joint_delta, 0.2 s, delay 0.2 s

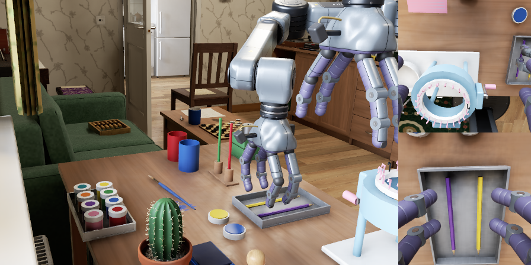R joints 91 29 -106 76 -86 75 -44, 668 -62 813, 0 0 -100, 0 -100 0, 68, tips 22 -43 176, 22 43 176, -22 43 176, -22 -43 176. L joints 100 41 -88 75 -86 99 -56, 695 174 1046, 0 0 -100, -1 -100 0, 151, tips 22 88 176, 22 -88 176, -22 -88 176, -22 88 176. Torso joints 587. Camera 1200 661 1220, -42 -86 -29, -90 43 3

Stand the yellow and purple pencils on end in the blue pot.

R476492493485490478496501t500500499i500500500m500500500r500500500
